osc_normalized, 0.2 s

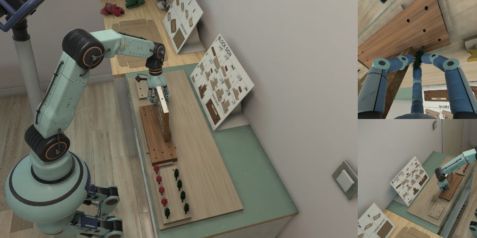R 420 200 112, -1 -26 -97, 87 48 -13, 19, tips 0 -17 145, 15 9 146, -16 9 146. Base. Camera 257 -720 1033, 18 64 -74, 97 -25 2

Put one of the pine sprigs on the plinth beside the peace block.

[0.000, 0.000, 0.000, 0.000, 0.000, 0.000, 0.61, 0.000, -0.035, 0.001, 0.029, 0.017, 0.002, -0.030, 0.016, 0.002, 0.000, 0.000, 0.000]
